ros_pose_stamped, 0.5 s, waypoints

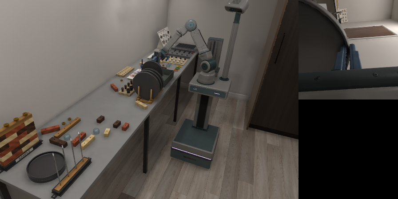R 334 -427 321, 100 0 0, 0 1 100, 5. Base. Camera 2021 270 980, -80 -34 -50, -41 91 3
pose: {position: {x: 0.3336, y: -0.4271, z: 0.3208}, orientation: {x: 0.498, y: 0.504, z: 0.499, w: 0.499}}
gripper: {position: 0.0053}
base: {forward: 0.0000, left: 0.0000, turn_left: 0.000}

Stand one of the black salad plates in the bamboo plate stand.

pose: {position: {x: 0.3352, y: -0.4272, z: 0.2313}, orientation: {x: 0.503, y: 0.500, z: 0.497, w: 0.501}}
gripper: {position: 0.0000}
base: {forward: -0.0001, left: 0.0000, turn_left: 0.000}
